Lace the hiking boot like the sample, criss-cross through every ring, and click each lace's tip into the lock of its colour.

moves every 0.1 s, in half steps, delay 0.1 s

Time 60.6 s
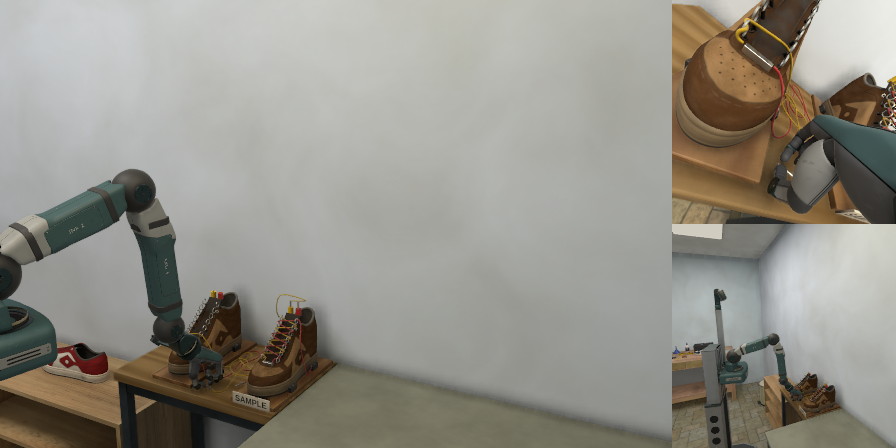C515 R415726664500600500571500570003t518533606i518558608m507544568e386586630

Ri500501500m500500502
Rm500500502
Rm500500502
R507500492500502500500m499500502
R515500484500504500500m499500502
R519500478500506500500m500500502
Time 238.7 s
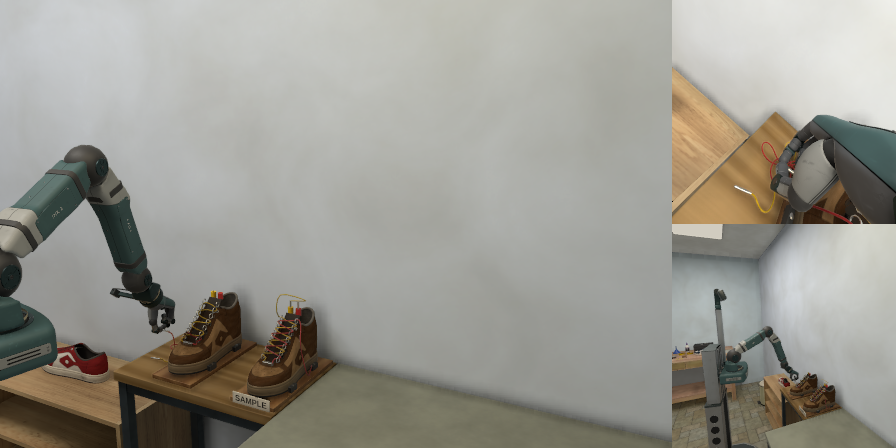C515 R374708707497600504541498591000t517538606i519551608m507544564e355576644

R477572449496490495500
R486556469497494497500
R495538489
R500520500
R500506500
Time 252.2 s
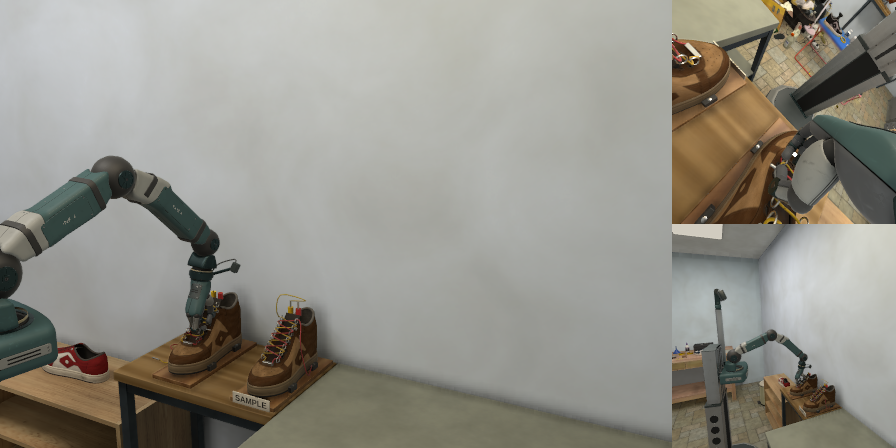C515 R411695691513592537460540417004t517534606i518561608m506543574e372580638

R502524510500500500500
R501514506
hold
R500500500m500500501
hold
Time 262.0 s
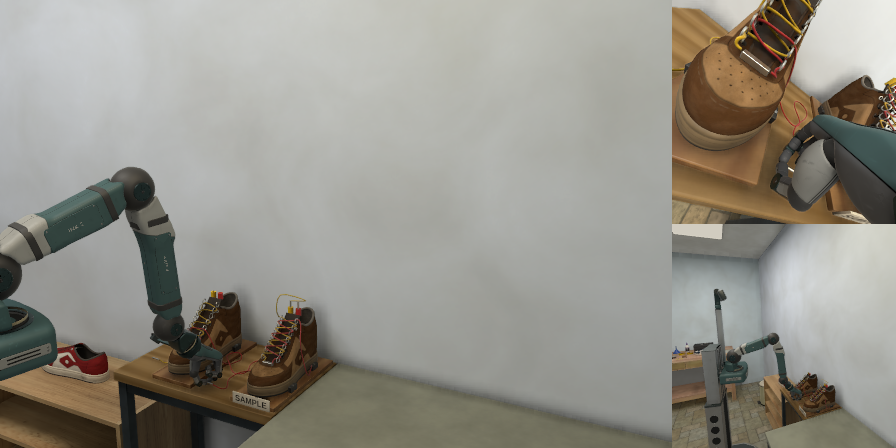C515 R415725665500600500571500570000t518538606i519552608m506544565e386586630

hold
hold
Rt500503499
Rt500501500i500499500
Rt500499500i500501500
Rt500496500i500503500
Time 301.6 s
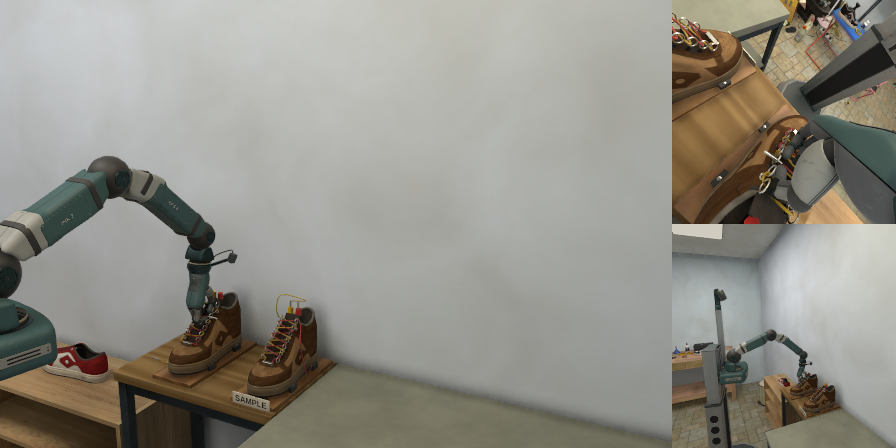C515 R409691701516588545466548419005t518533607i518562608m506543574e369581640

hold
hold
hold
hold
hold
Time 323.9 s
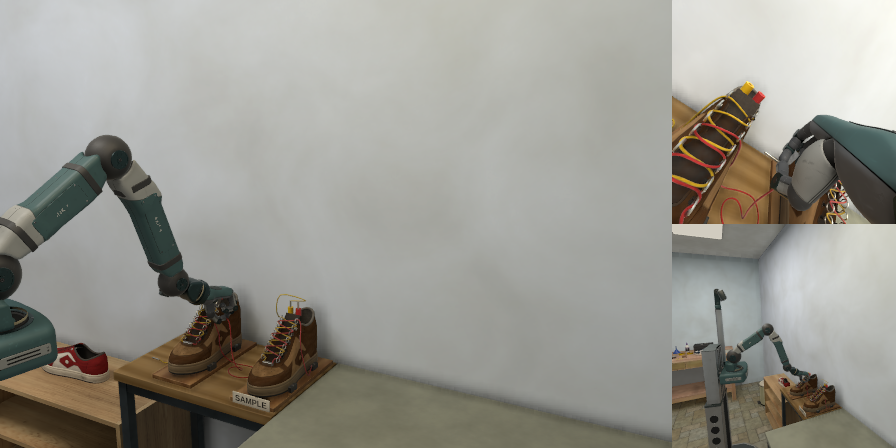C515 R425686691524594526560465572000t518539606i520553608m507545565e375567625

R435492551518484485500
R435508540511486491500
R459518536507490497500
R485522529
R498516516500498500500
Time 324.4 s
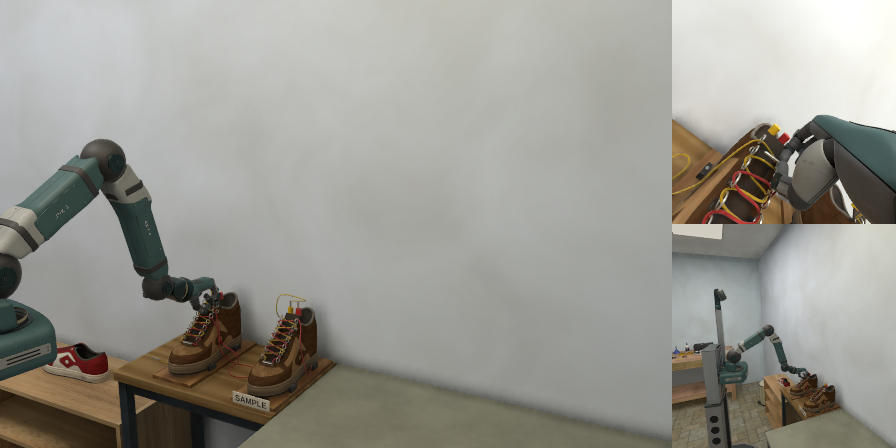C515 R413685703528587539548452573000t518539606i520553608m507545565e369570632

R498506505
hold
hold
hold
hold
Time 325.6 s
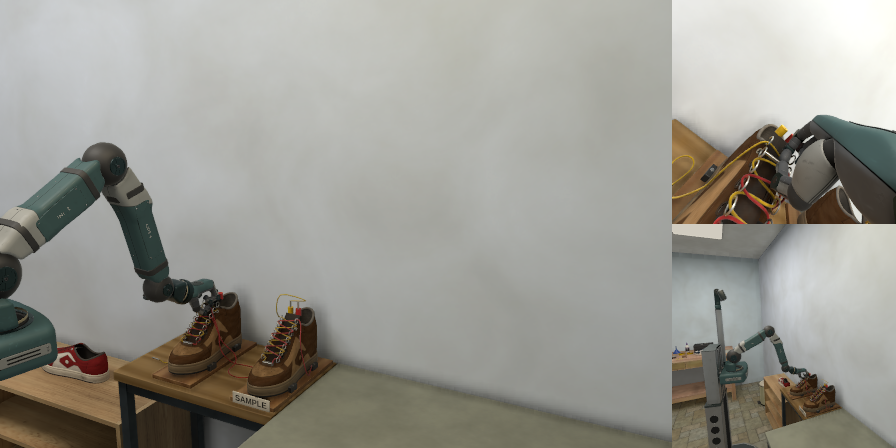C515 R411687705528588540546452574000t518539606i520553608m507545565e369572634

R484504509500496500500
R485504511
R485506511500496500500
R490504507
hold
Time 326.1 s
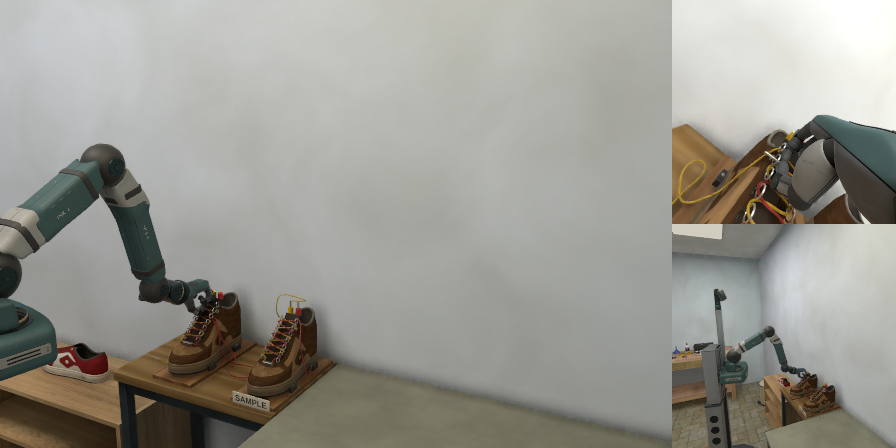C515 R407688708526588540544452576000t518539606i520553608m507545565e368573636

hold
Rt500503499i500496498
Rt500502500i500497499m500500501
Rm500500502
Rt500502499
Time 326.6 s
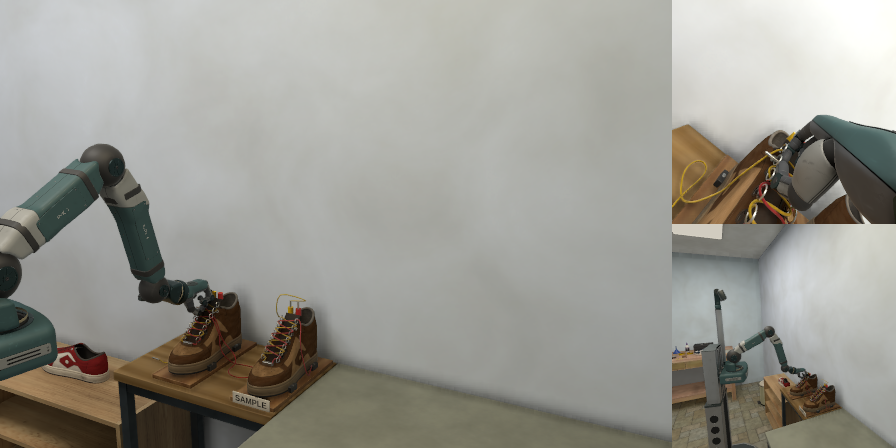C515 R407688708526588541544452576000t518539606i519553608m507544565e367573636

Rm500499502
Rt500500499i500500499m500499503
Rt500497500i499505499m500499505
Rt500495500i499508499m500500503
R500500500t500495500i499507500m500500502
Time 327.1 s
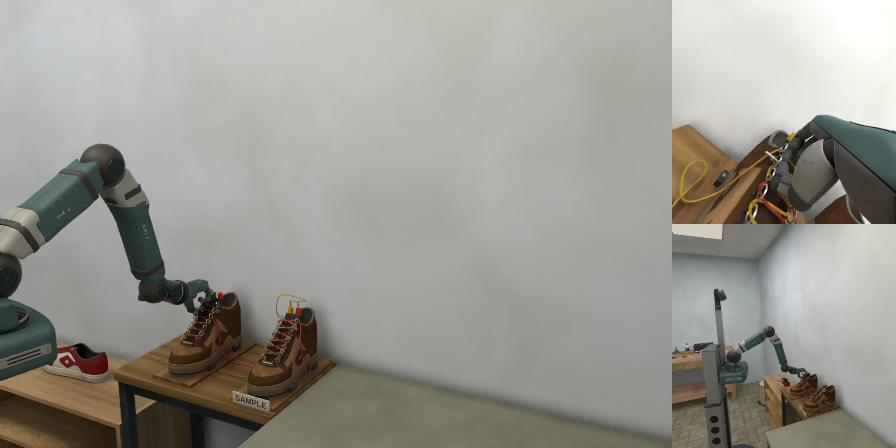C515 R407688708526588540544452576000t517538606i519555607m507543570e367573636

Rm499500502
hold
Rm500500502
Rm500500502
R501500497
R500500496
R500498496
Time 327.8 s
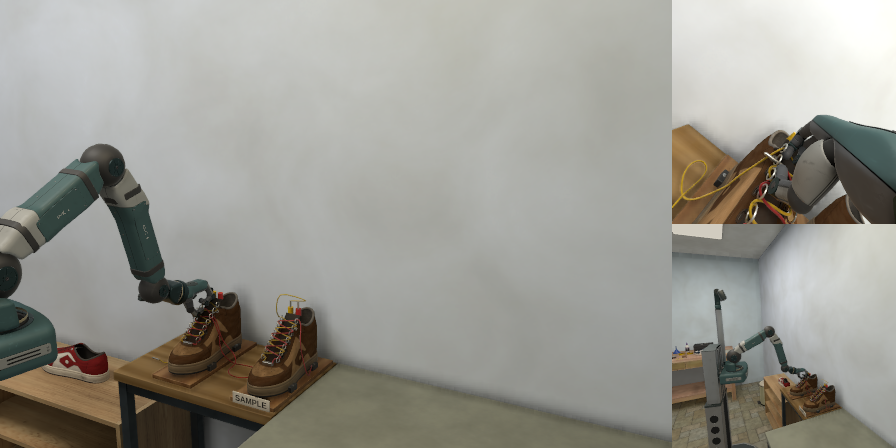C515 R407688708526588540544452576003t517534606i518560608m506543573e367573636

hold
R500500500
hold
hold
hold
R495486494502500499500
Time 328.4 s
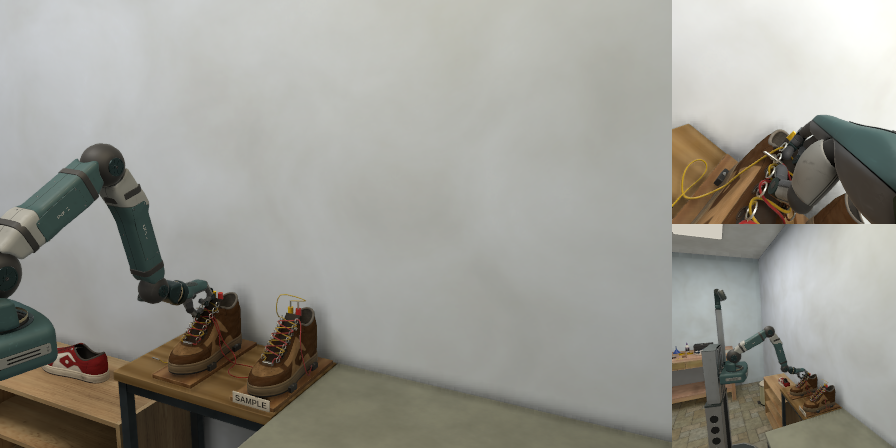C515 R407688707526588540544452576003t517533606i518561608m506543574e367573636

R488474488505500498500
R478480495518498492500
R471498504529496487500
R475514513529496487500
R487522519525498491500
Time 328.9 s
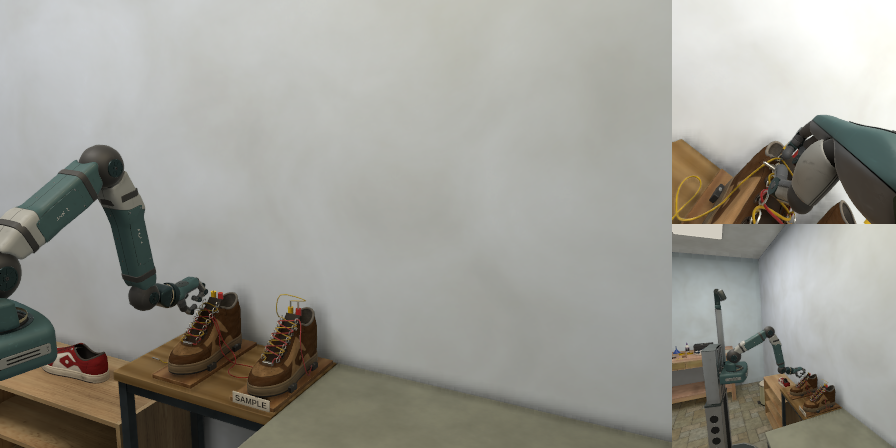C515 R402685707531579553539438568003t517533606i518561608m506543574e367574637

R499524518514498496500
R507522516
R505512511502500499500
hold
R500502500
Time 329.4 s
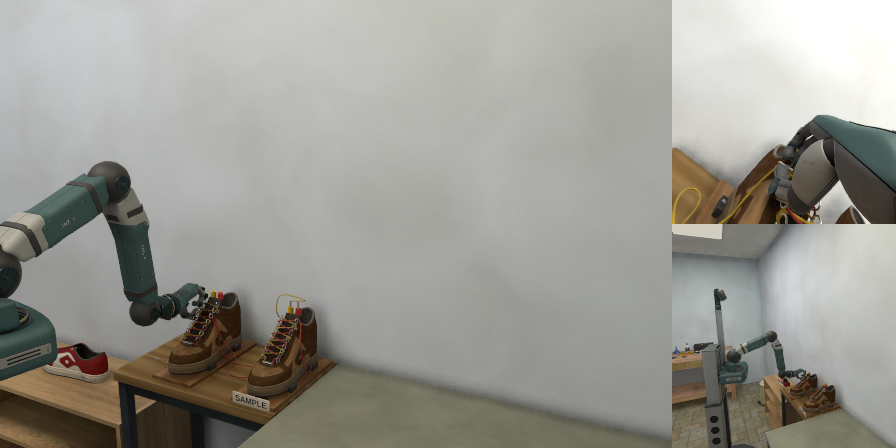C515 R402689711533573560536431563004t517533606i518561608m506543573e368584642

Rm500501501
hold
Rm500501502
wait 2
Rt500505500i500495500m500500501
hold
Ri501495500
Ri501495500
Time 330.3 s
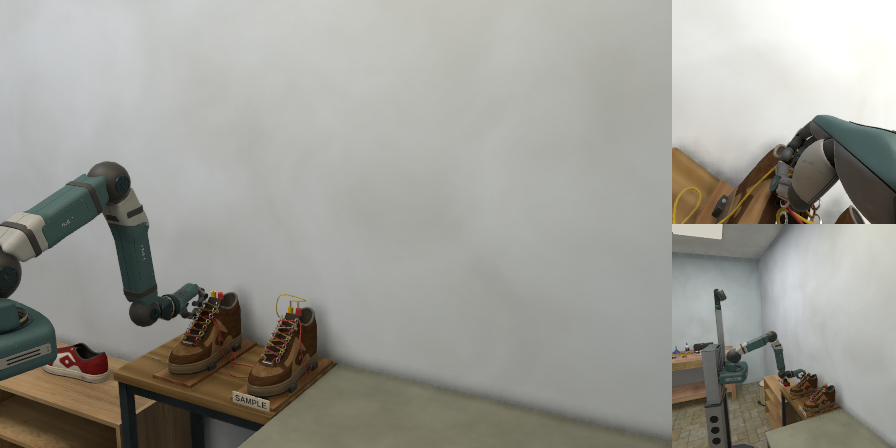C515 R402689711533573560536431563000t517537606i518557608m506544573e368584642

Ri501495500
Rt500501500i500495499
Rt500498500i500499499
Rt500501499i500498498m500500498
Rt501501498m500500497
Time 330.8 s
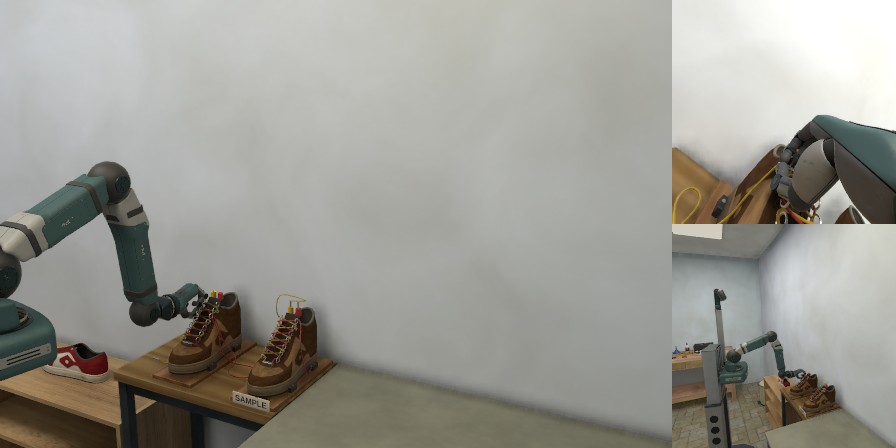C515 R402689711533573560536431563000t517537606i519553608m506544573e368584642

Rt501503498i501496498
Rm500500497
Rm500500497
Rt500503499m500500497
Rm500500497
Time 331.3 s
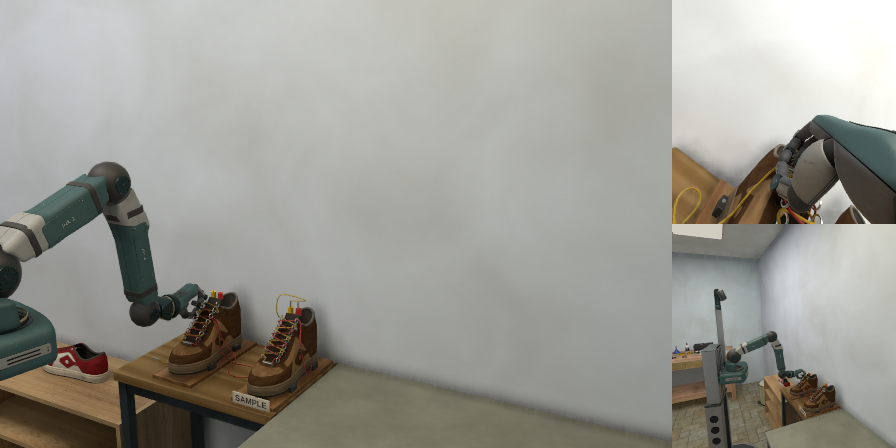C515 R402689711533573560536431563000t518537606i520551607m506544569e368584642

R491498504500498500500m500500497
R475496513500494500500
R464482516502494505500
R456456513508496518500
R458426504517500534500
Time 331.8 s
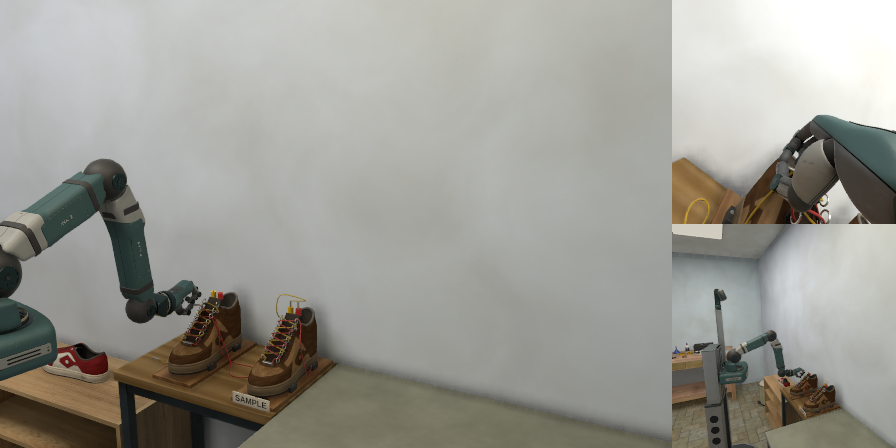C515 R397686714529573562537432563000t518538606i520551607m507544566e366583643

R464398492525506550500
R467384486529508559500
R468380484530510561500
R473380484530510561500
R479376488529510564500
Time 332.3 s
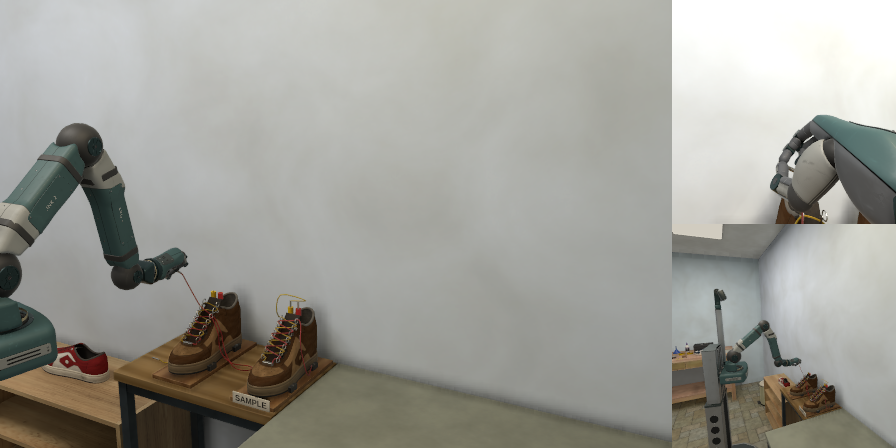C515 R386657712499562578571445544000t518538606i520551607m507544566e357561632

R489370494529510564500
R501366502531512563500
R512364508531514563500
R518362511530514561500
R518360511526512552500
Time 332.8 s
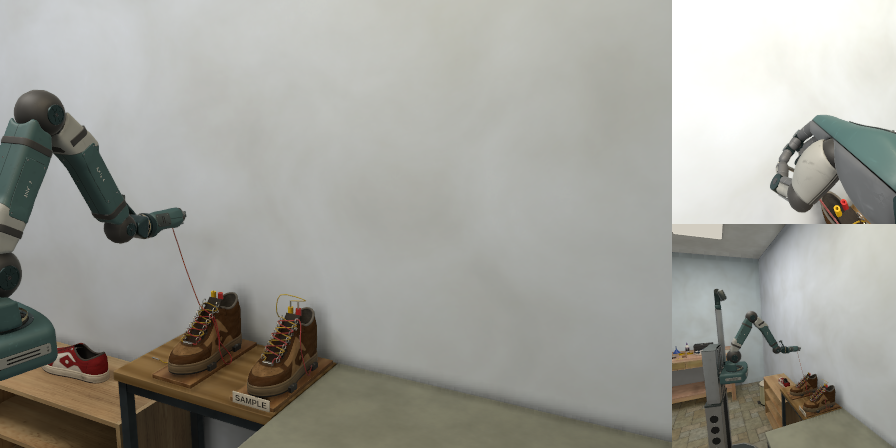C515 R385621712481531593596486525000t518538606i520551607m507544566e346542610

R515358509522508538500
R511356504517506523500
R505356502513502509500
R503356501511500500500
R500354500509500496500
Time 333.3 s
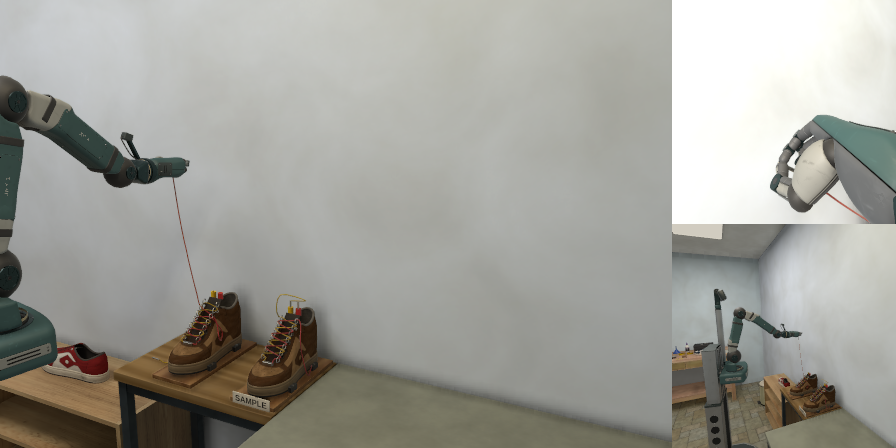C515 R387581714480510597598508519000t518538606i520551607m507544566e337534590

R500366500507500497500
R500384500505500498500
R502404499
R503422501
R500444500502500499500
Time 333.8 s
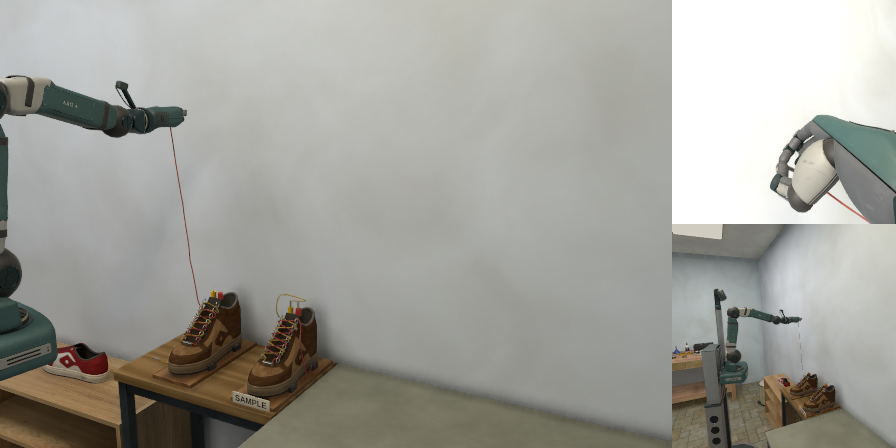C515 R387549714480506598598504520000t518538606i520551607m507544566e332532579

R500476500
hold
hold
hold
hold
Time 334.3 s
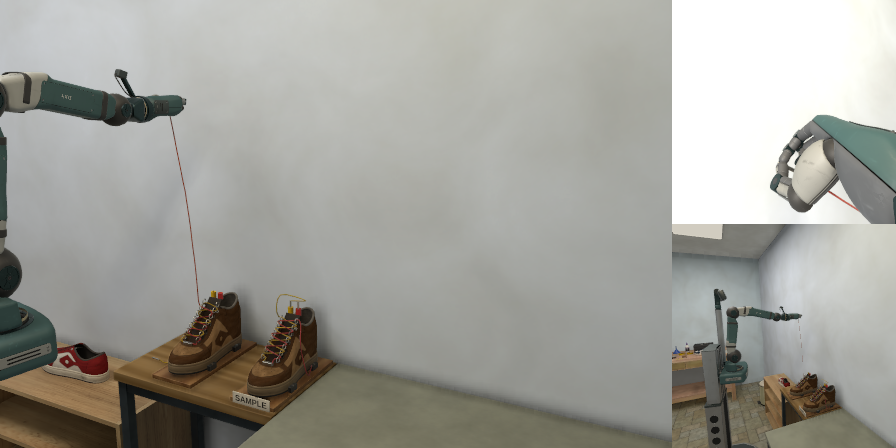C515 R387544714480506598598504520000t518538606i520551607m507544566e331532578

R500500500
hold
hold
hold
R507558510498500501500
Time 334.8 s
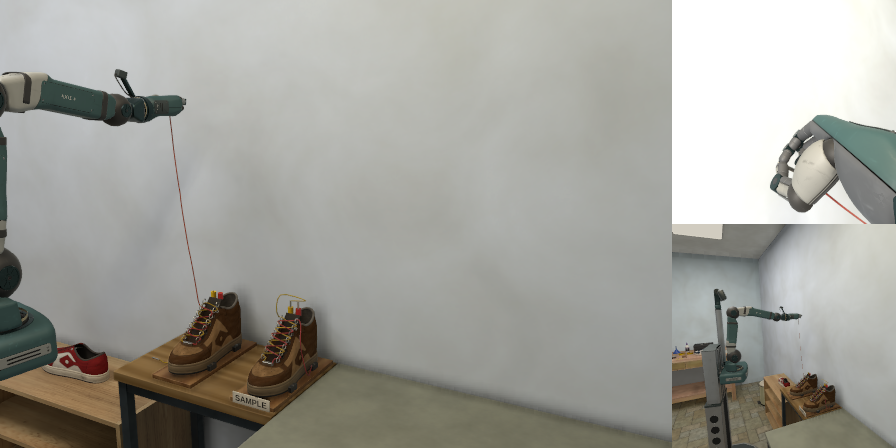C515 R387544714480505598598504520000t518538606i520551607m507544566e332532578

R513618523496500502500
R516644530495500502500
R515644528494500501500
R512640521491500500500
R509640516488500497500
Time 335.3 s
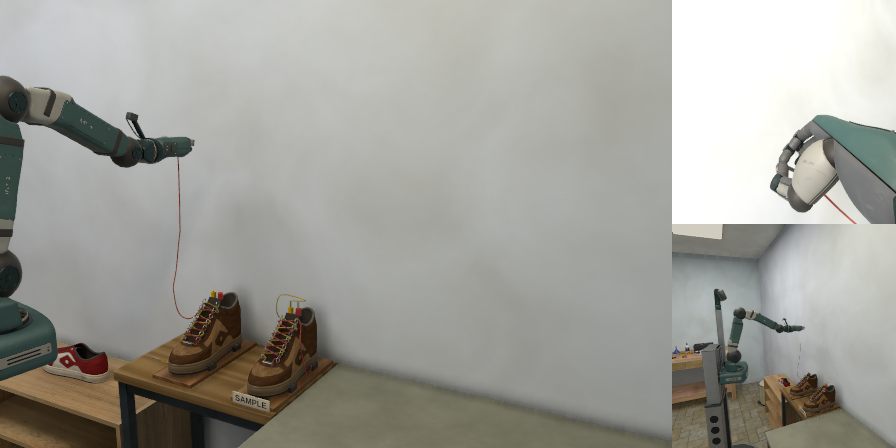C515 R390576720480510598598506519000t518538606i520551607m507544566e337534590

R505640511481498491500
R502640504476496487500
R498640501474494486500
R498638501471494485500
R498638501471492485500
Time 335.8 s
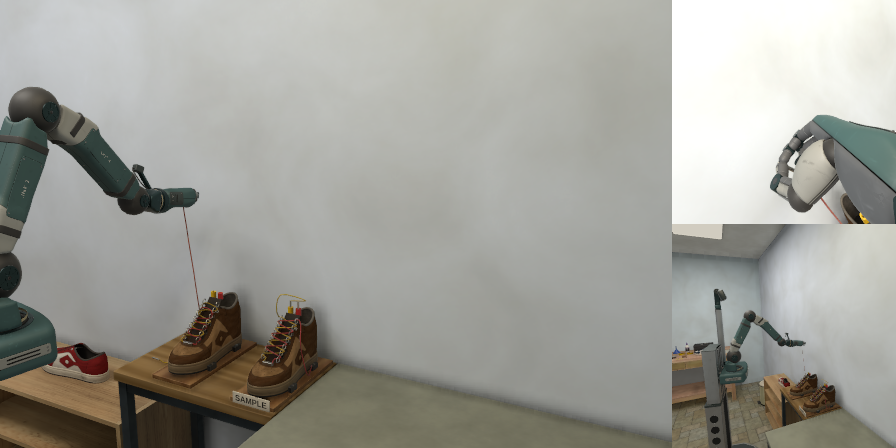C515 R391614722479531593598500522000t518538606i520551607m507544566e345540607

R496638502470490483500
R489634500463484477500
R481626497456478470500
R476612495449472466500
R473604494449466464500
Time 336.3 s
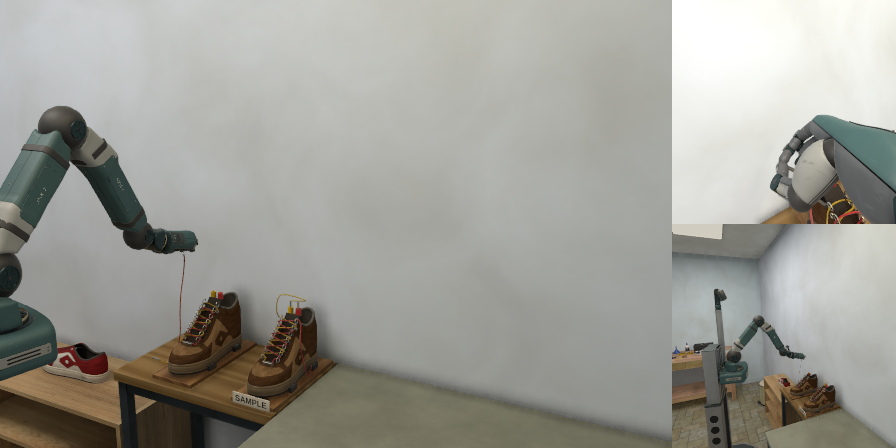C515 R388652721478565573592488538000t518538606i520551607m507544566e352551622

R472598495449462464500
R472598495449458466500
R468600492452454467500
R468602488456454470500
R467602475463458475500
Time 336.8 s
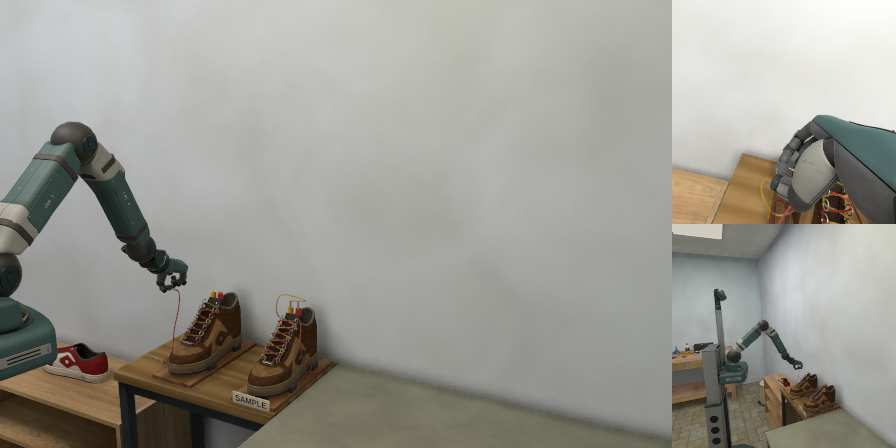C515 R380680718485595528565488575000t518538606i520551607m507544566e354560633

R466600458471464480500
R466592443480472485500
R466586434487480491500
R469582431492486493500
R471580432493488494500
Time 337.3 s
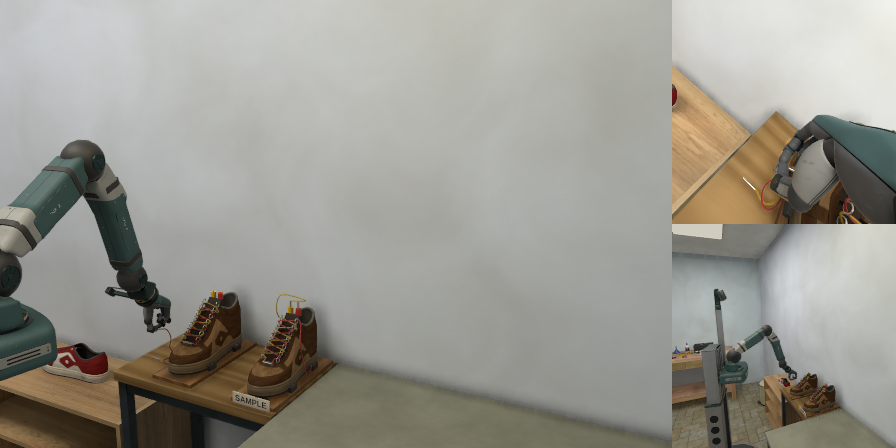C515 R371708701496600504540498592000t518538606i520551607m507544566e355574643

R474578437493488494500
R477572449495490494500
R486556469498494496500
R495540489
R499520498
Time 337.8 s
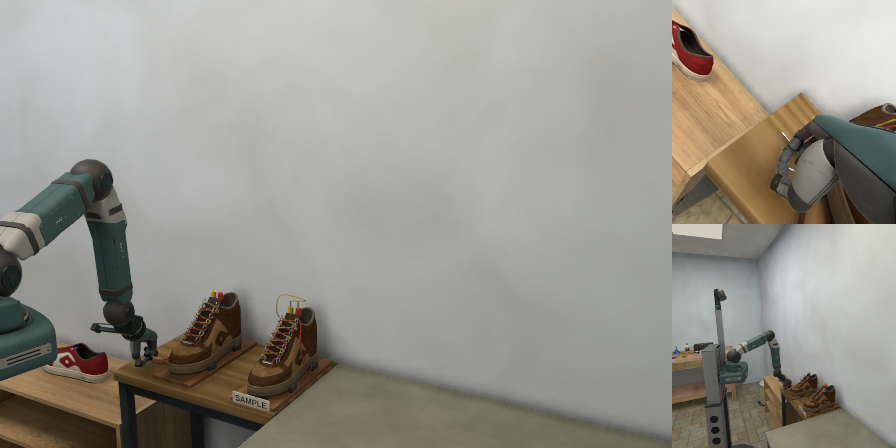C515 R367724690500600500533500594000t518538606i520551607m507544566e356584648

hold
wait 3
Rt500502499i500499499
R500500500t499500500i500499500
Rt500498500i500502500
Rt500495502i500504500
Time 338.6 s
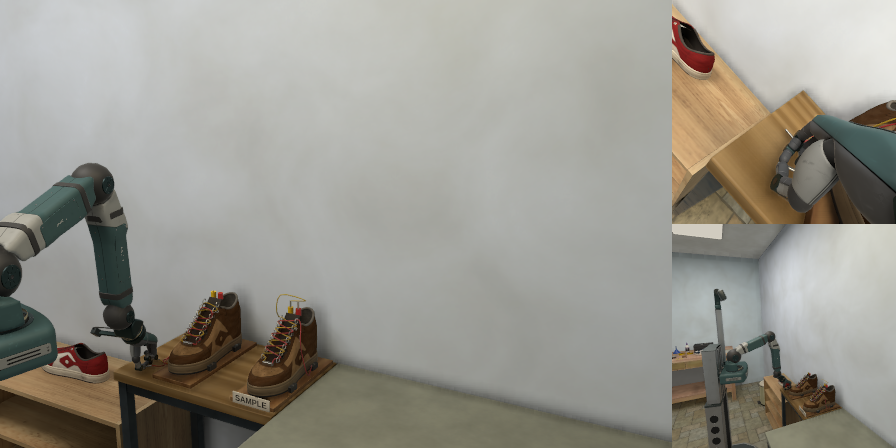C515 R367726690500600500533500594000t517538606i519552607m507544566e356586649

Rt500493502i499509500m500500502
Rt500497500m500500505
Rt500500499m500500506
Rm500500506
hold
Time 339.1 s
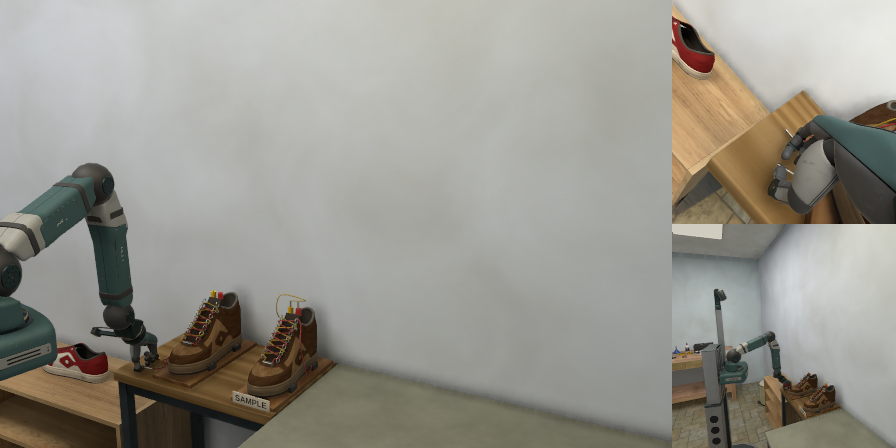C515 R367726690500600500533500594005t517533607i519560607m507544570e356586649

hold
R505500498m500500501
R515500495500504500500
R525500493500506500500m500500501
R527502492500506500500
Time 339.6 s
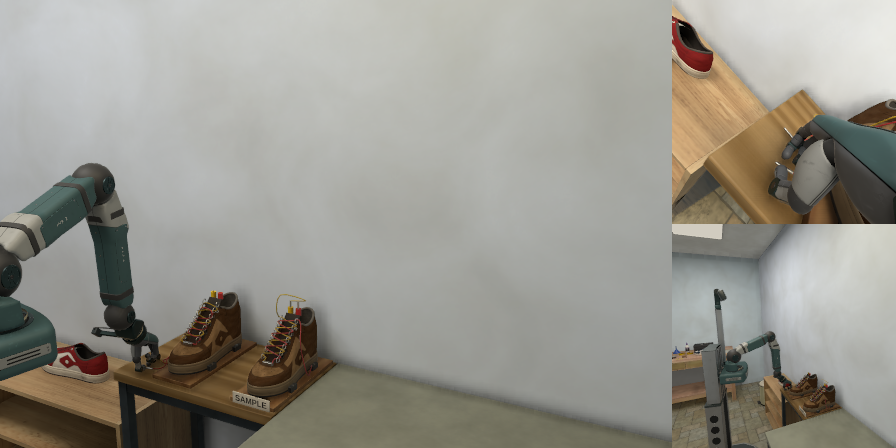C515 R368726690500600500534500594004t517533606i518561608m507544574e357586648

R521502493500504500500
hold
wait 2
Ri499500501
hold
hold
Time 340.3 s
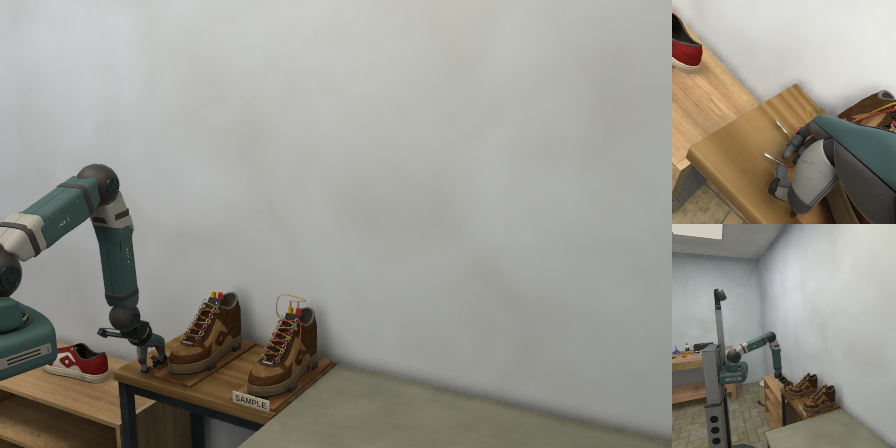C515 R372726689501600500537499593004t517533606i518561608m507544574e359587647

hold
Rt500504500i500495500
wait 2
Rt500502500i500495500
Ri500495500
Rt500502500
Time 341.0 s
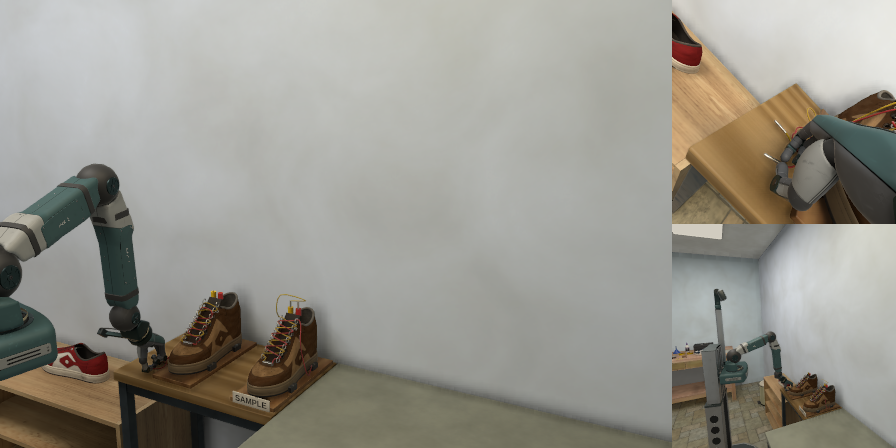C515 R372726689501600500537499593000t517537606i519556608m507544574e359586647

Rt500502500i500497500
Rt500499500i500499500
Rt501501499i501498499m500500499
Rt501502498i501497498m500500497
hold
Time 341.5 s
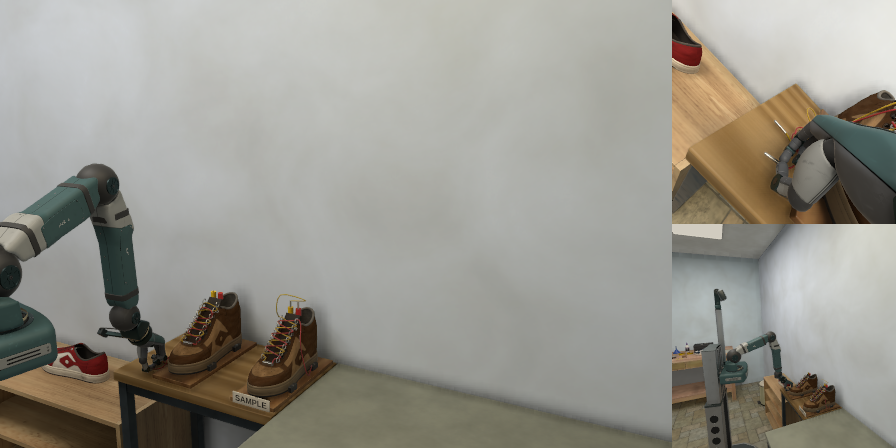C515 R372726689500600500537499593000t517538606i519552608m507544574e359586647

Rt500503498i500496498m500500497
Rm500500497
Rm500500497
Rm500500497
R503480501501508506500
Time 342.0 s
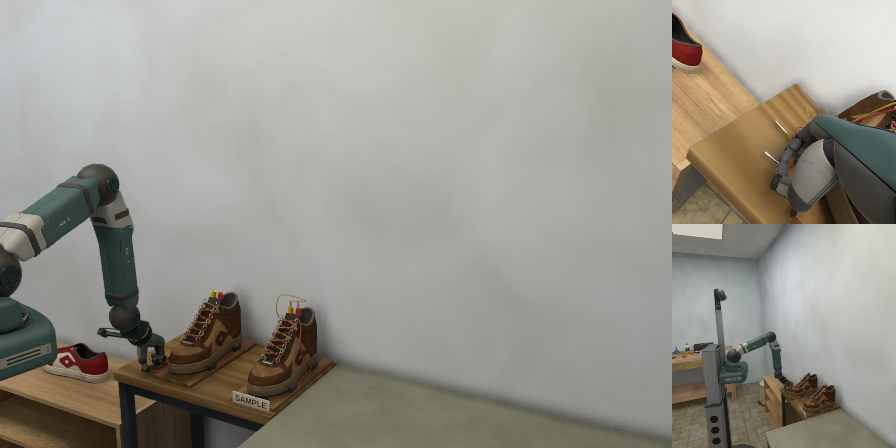C515 R372726689500600500537499593000t518538606i519552608m507544569e359586647

R506444504502522514500m500500497
R513426509503538525500
R520434520505554535500
R526448528505564541500m500501498
R529456531506568543500
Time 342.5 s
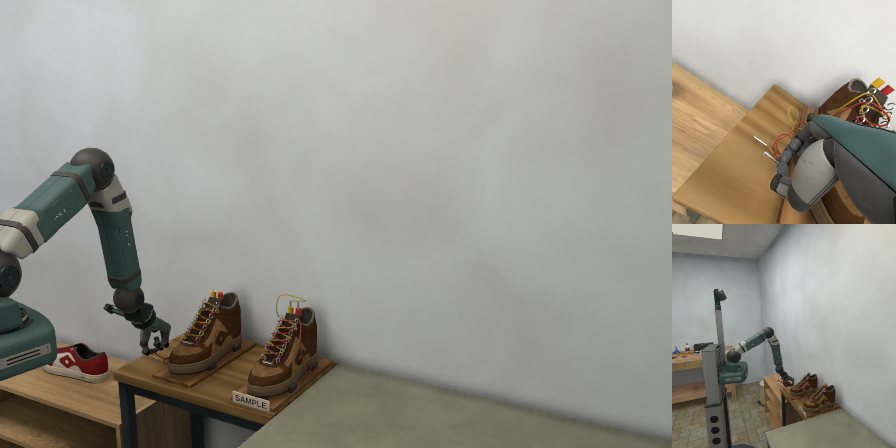C515 R374713691483598505560506580000t518538606i519552608m507544566e359575642

R530458528507570541500
R528458527506570539500
R528458527506570539500
R528458527506572537500
R526458528504572538500
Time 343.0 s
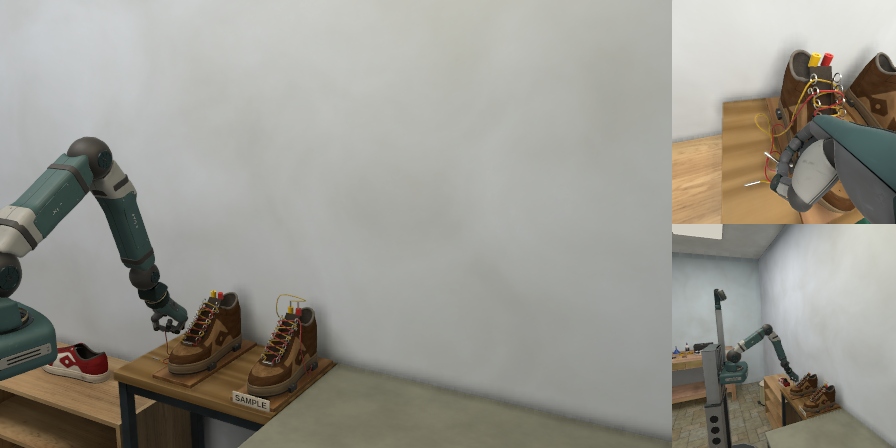C515 R380701700458585531590533530000t518538606i519552608m507545564e360569637

R524456529503572536500
R524456529504572533500
R522456530504574533500
R522456530503574531500
R522458530501574530500
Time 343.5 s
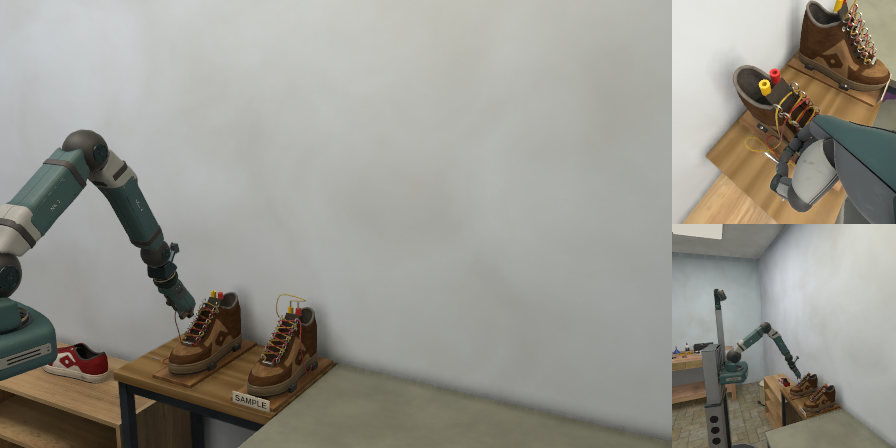C515 R387689709464570562574561474000t518538606i519552608m507545564e359565634

R523464522500576529500
R527472512499576527500
R532484499500578524500
R536496484499578522500
R541506475498574521500
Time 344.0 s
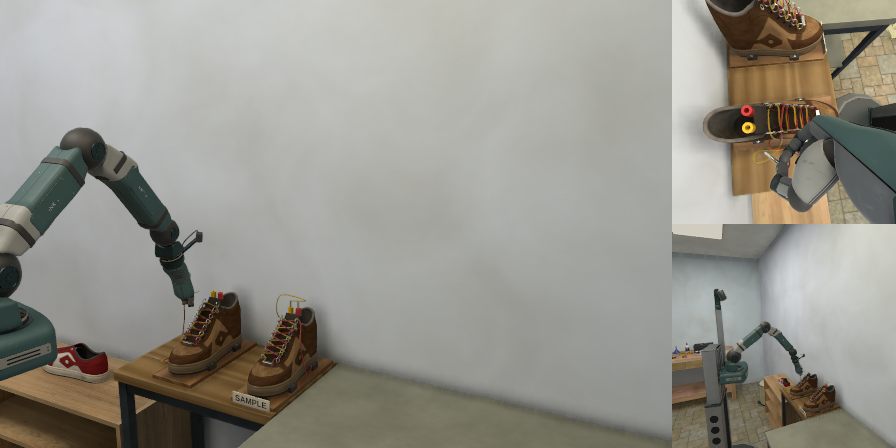C515 R395680714497564577523575438000t518538606i519552608m507545564e358564634

R547512472498568516500
R545518482499550512500
R534524498500526504500
R520522506
hold
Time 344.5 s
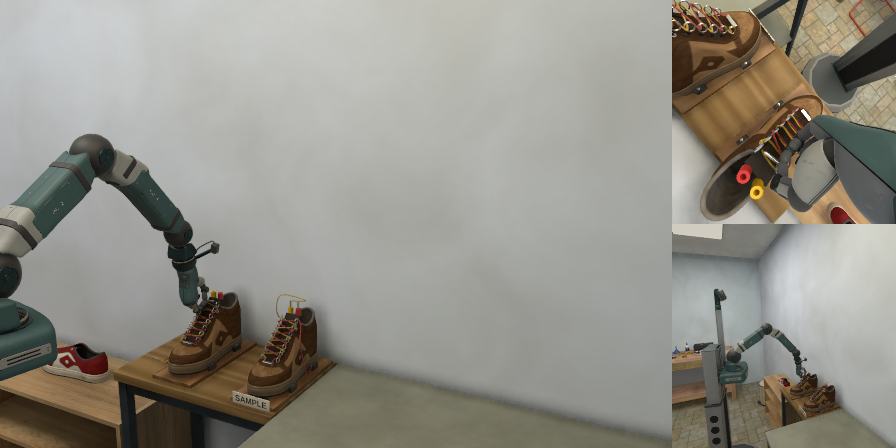C515 R407684709527566570480575437000t518538606i519552608m507545564e363568635

hold
hold
hold
R501500502
hold
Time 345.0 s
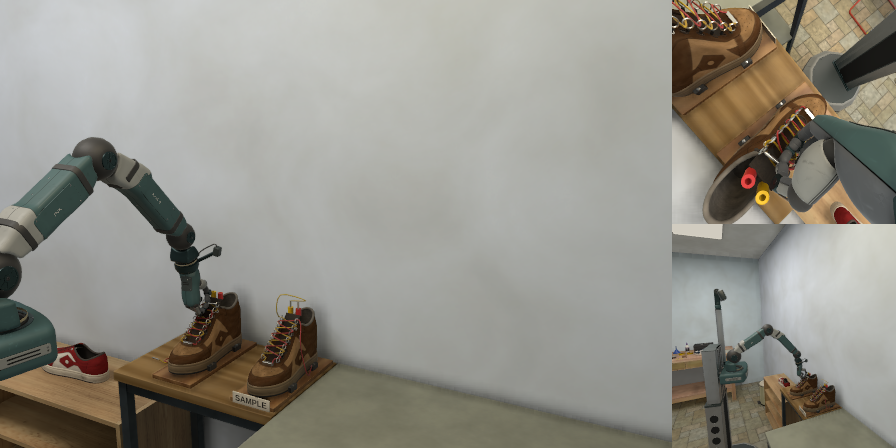C515 R408685710528566570480575437000t518538606i519552608m507545564e364569635

hold
hold
R507500497500502500500
R515500493
R516500493500504500500
R517500494
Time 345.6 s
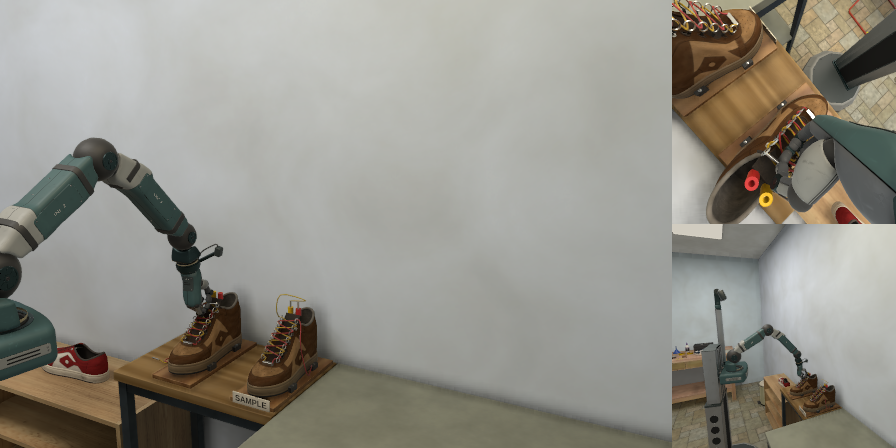C515 R409685709528566569479575437000t518538606i519552608m507545564e365570635

R518502496500504500500
R516502497
R512500497
R505500498
hold
